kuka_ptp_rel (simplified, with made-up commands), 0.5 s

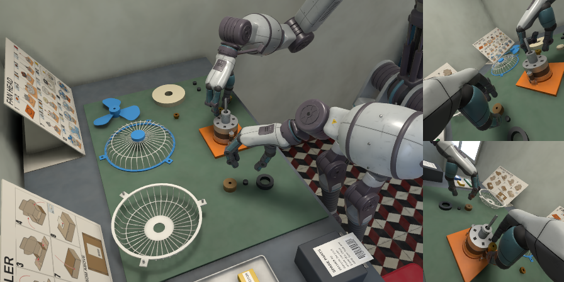R joints 15 30 -12 124 39 -74 -2, 551 -172 109, 5 9 -99, 85 52 9, 14, tips 21 34 153, 23 82 155, 9 54 93. L joints 77 54 -98 121 18 -42 64, 582 83 103, 17 -12 -98, -82 53 -21, 44, tips 21 -26 153, 34 -90 154, 9 -90 154. Torso joints 549. Base. Camera 943 701 844, -28 -68 -68, -92 40 -2

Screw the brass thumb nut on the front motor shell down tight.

R: PTP_REL {A1 -2.35, A2 -7.23, A3 1.32, A4 3.66, A5 -18.05, A6 -5.87, A7 17.06}
R: GRIP(4.6)
R: SET_thumb({thumb_x 0.5, thumb_y 4.8, thumb_z -0.9})
R: SET_index({index_x 0.7, index_y -7.2, index_z -1.2})
L: PTP_REL {A1 0.06, A2 -0.01, A3 0.03, A4 0.08, A5 0.01, A6 -0.10, A7 -0.01}
L: GRIP(43.7)
